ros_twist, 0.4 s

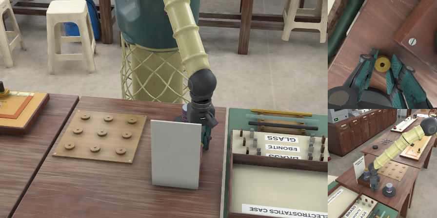R 884 -41 27, 1 0 -100, 0 -100 0, 27. Base. Camera 1991 -374 935, -82 16 -56, 19 98 0

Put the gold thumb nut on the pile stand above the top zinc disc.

twist: {linear: {x: 0.001, y: -0.001, z: 0.058}, angular: {x: 0.00, y: 0.00, z: 0.46}}
gripper: {position: 0.018}
cmd_vel: {linear: {x: 0.000, y: 0.000}, angular: {z: 0.000}}
